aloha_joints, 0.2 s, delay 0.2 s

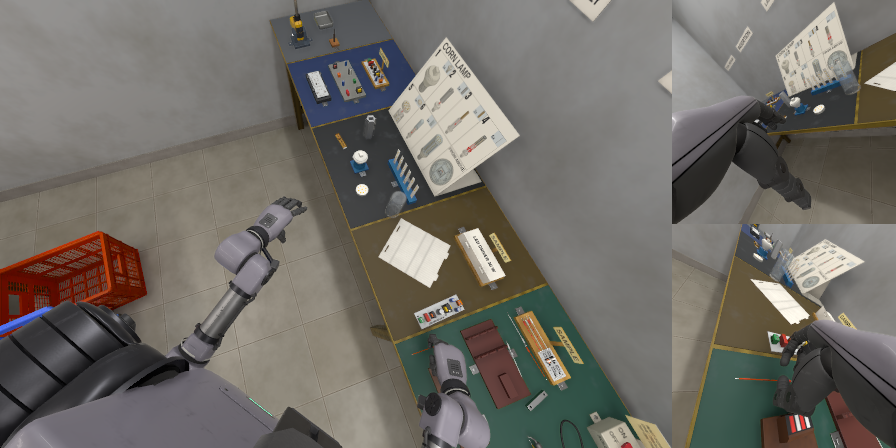R joints -33 8 113 27 -40 -28, 290 -255 33, 11 5 -99, 93 36 12, 5, tips 15 32 108, 22 61 110, 5 43 74, -11 40 66, -27 38 60. L joints -29 6 124 1 -38 5, 380 290 160, 34 0 -94, -94 0 -34, 96, tips 15 12 123, 26 -105 124, 5 -106 125, -16 -106 122, -40 -102 103. Torso joints 598. Base. Camera 208 29 885, 31 19 -93, 52 -85 0
[-0.503, 0.103, 2.164, 0.013, -0.664, 0.090, 1.00, 0.015, 0.012, 0.123, 0.026, -0.105, 0.124, 0.005, -0.106, 0.125, -0.016, -0.106, 0.122, -0.040, -0.102, 0.103, -0.577, 0.138, 1.980, 0.466, -0.693, -0.495, 0.05, 0.015, 0.032, 0.108, 0.022, 0.061, 0.110, 0.005, 0.043, 0.074, -0.011, 0.040, 0.066, -0.027, 0.038, 0.060, 0.598, 0.000, 0.000, 0.000]

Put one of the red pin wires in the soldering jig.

[-0.503, 0.103, 2.164, 0.012, -0.664, 0.091, 1.00, 0.015, 0.012, 0.123, 0.026, -0.105, 0.124, 0.005, -0.106, 0.125, -0.016, -0.106, 0.122, -0.040, -0.102, 0.103, -0.573, 0.247, 1.966, 0.629, -0.597, -0.555, 0.05, 0.015, 0.032, 0.108, 0.022, 0.061, 0.110, 0.005, 0.043, 0.074, -0.011, 0.040, 0.066, -0.027, 0.038, 0.059, 0.598, 0.000, 0.000, 0.000]
